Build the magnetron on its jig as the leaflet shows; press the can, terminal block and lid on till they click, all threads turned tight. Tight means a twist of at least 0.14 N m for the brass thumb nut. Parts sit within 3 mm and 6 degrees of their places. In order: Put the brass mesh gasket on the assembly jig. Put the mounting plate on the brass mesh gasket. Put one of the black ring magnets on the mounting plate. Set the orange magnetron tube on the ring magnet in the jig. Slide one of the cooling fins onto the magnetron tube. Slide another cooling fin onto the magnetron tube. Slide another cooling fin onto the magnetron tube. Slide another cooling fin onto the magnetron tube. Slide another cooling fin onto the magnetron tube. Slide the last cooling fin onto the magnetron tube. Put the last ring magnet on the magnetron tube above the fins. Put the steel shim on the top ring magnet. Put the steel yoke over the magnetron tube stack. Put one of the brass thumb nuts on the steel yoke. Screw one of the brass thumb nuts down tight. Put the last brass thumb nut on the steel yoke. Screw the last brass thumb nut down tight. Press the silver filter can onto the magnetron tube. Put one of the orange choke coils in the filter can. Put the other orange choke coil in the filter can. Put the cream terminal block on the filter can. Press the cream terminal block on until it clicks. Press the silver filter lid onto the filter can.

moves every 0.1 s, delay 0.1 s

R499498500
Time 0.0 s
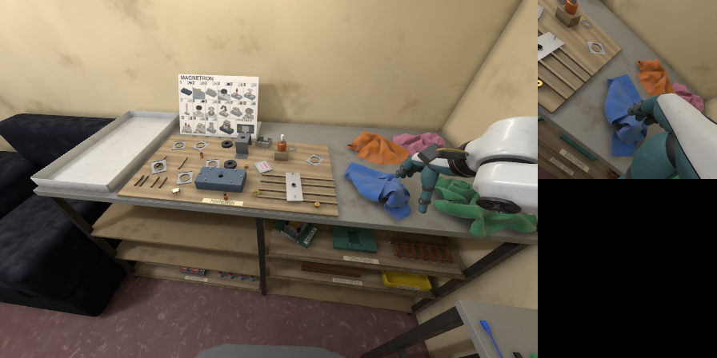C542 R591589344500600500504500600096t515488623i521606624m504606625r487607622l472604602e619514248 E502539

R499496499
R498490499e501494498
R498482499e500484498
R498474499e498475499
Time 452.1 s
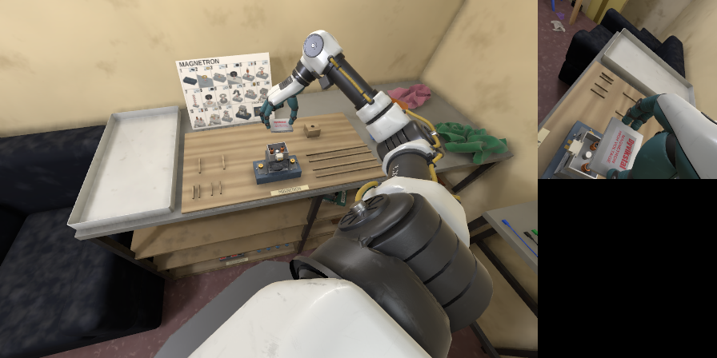C553 R511605388499600500402499480059t515511624i524585625m506586625r490542556l478542551e577579333 E459553

R498545496t503516499i499492500r500501500
R500539498
R500527499500500500500
R499519499
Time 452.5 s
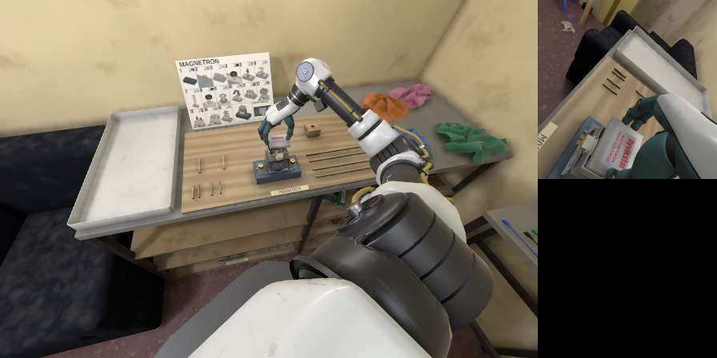C553 R511621387499600500402499478059t517511625i524585625m506586625r490543556l478542551e576586329 E459553

R499509499
hold
hold
Rt500515498
hold
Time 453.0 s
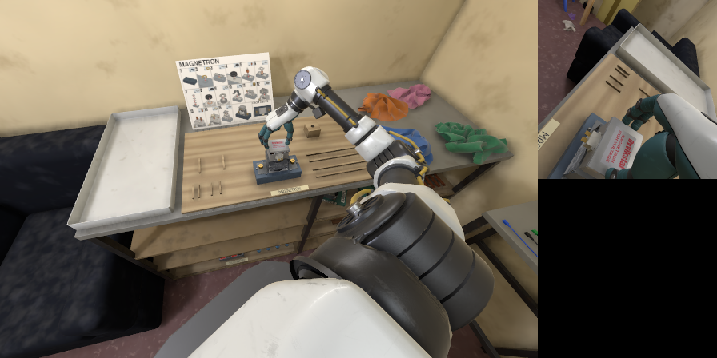C553 R511624387499600500402499478059t517511625i524585625m506586625r490543556l478542551e575588329 E459553

R499499499499500499500
R499499500498500499500
R499499500497500498500
R499499500497500498500
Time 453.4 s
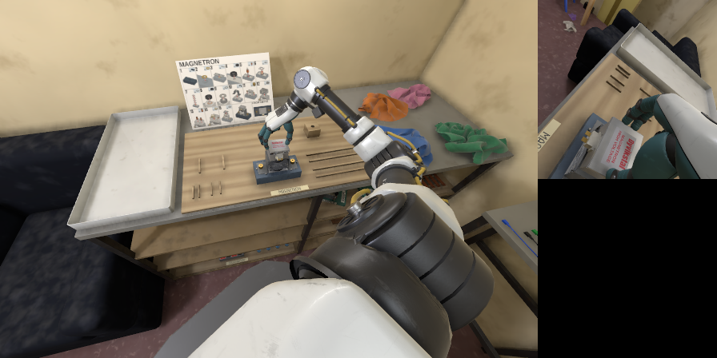C553 R511624387500600498402500478059t516511625i524585625m506586625r490543556l478542551e573589330 E459553

R498499500497500498500
R499499500497500498500
R499499500496499497500
R499499500496499497500
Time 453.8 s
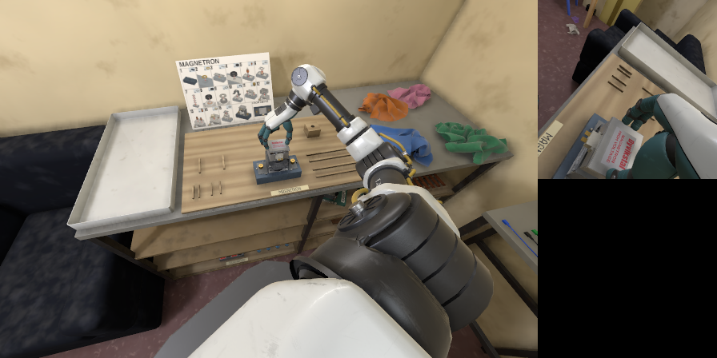C553 R511624388503600493403502478059t516511625i524585625m506586625r490543556l478542551e568592331 E459553

R499499500497500498500
R499499500497500498500
R500499500
R500500499499500499500
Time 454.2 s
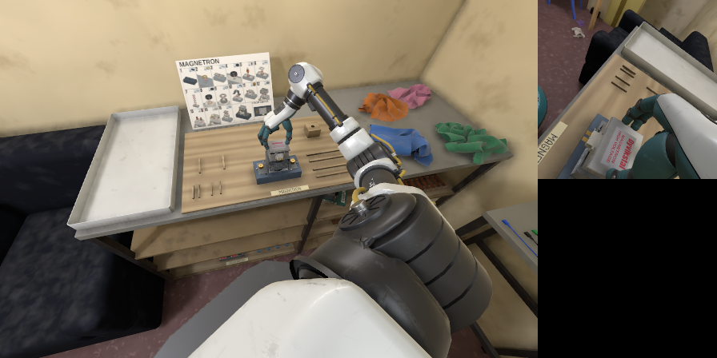C553 R511624388506599488403503477059t516511625i524585625m506586625r490543556l478542551e563593332 E459553

R500501499
hold
R499499498
R498499496
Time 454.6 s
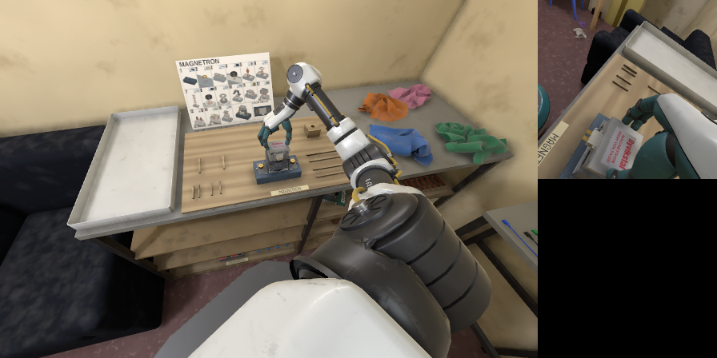C553 R511625388507599488403504477059t516511625i524585625m506586625r490543556l478542551e563594332 E459553

R498499495501500499500
R498499496503500498500
R499500497505500498500
R499500497506500498500
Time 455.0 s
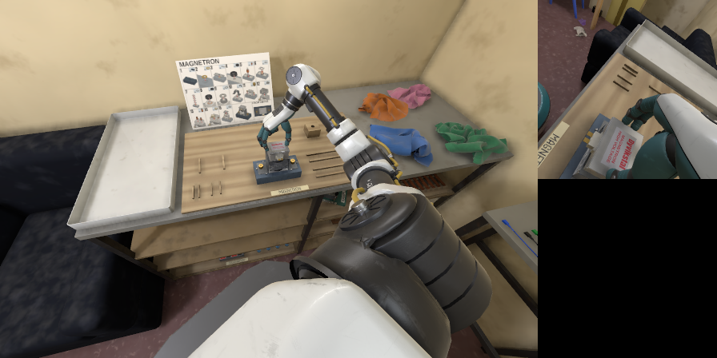C553 R510626387508599490403506477059t516511625i524585625m506585625r490543556l478542551e564594331 E459553

R499500497505500498500
R499500498
R500500499502500499500
hold
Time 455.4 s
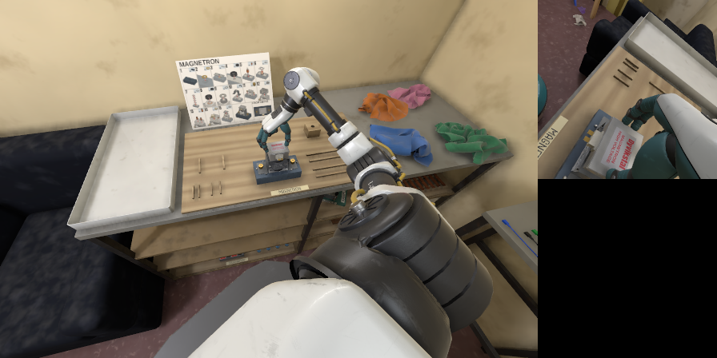C553 R510626387511599496403509478059t516511625i524585625m506585625r490543556l478542551e565595330 E459553

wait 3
R500500499t501512499i499494500m500496500
R500501499t500504500i500498500m500499500
Rt500499500i500501500m500501500
Rt500497500i500503500m500503500
R500498499t500494500i500505500m500505500
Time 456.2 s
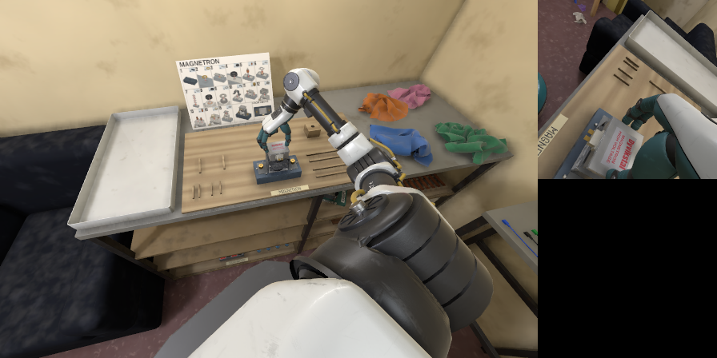C553 R511627388511599497403510478061t516511625i524587625m506587625r490543556l478542551e566595330 E459553

R500495499t500485499i500511500m500511500r500500503l500498504
R500492499t499484499i500507500m500507500r500499504l500499503
R499490498t499490499r500498507l501498506
R499491498t500499500r500499504l500500503
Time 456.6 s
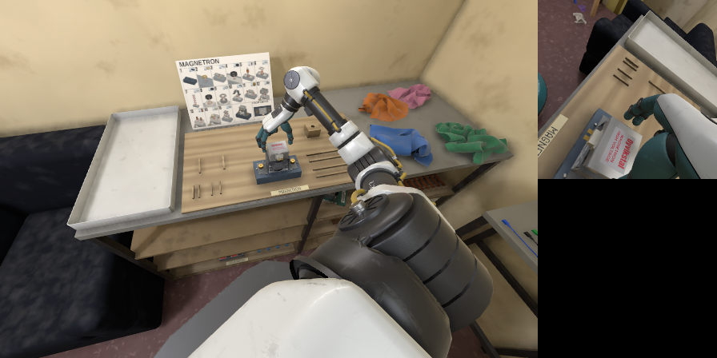C553 R511625387511599497403510478085t515496624i524595626m506596625r490542560l478541554e566594331 E459553

Rr500501504l500500503
Rr500500502l500500502
Rr500500502
Rt500501500
R500499499501500503500t500513500i500489500m500488500r500499502l501499502
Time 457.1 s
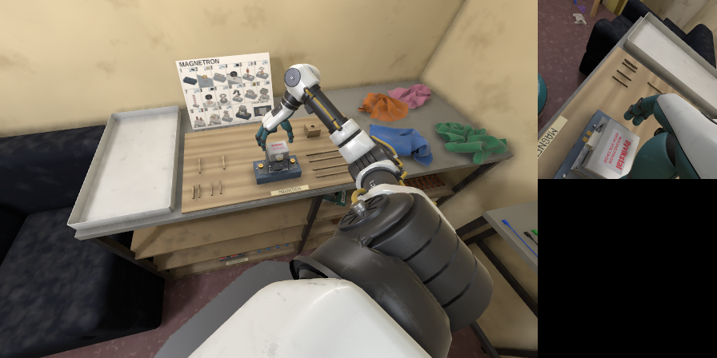C553 R511624387511599496403510478083t515497624i524595626m506595625r490541564l478540558e566593331 E459553

R501499498503499509500
R502499498503499511500t500512500i500489500m500488500
Rt500511500i500489500m500488500
Rt500505500i500498500m500497500
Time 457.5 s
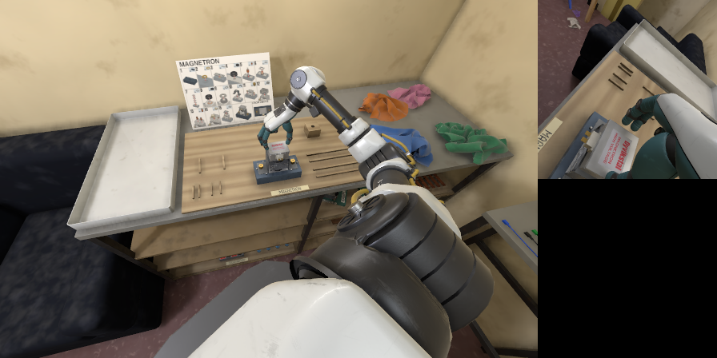C553 R511624387501600499403501477058t515510624i524583626m506583625r490540566l479539560e574589329 E459553

R499499499t501524496i499489498m500489497r500500498l500500498
Rt500503500i500495500m500496500r500500501l501500500
R500499499i500498500m500499500r500500501l501500500
Rt501515497i500490499m500491499r500500499l500500499
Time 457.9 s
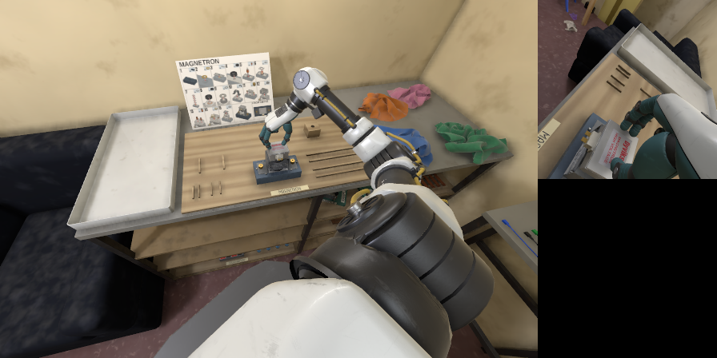C553 R511624387500600499403500477034t516525623i523574625m506573624r490540566l479539559e574589329 E459553

R501500499t499497501i501500500m500500501r500499500l500500501
Ri500501500r500499500
Rr500500501l500500501
Rt500495500
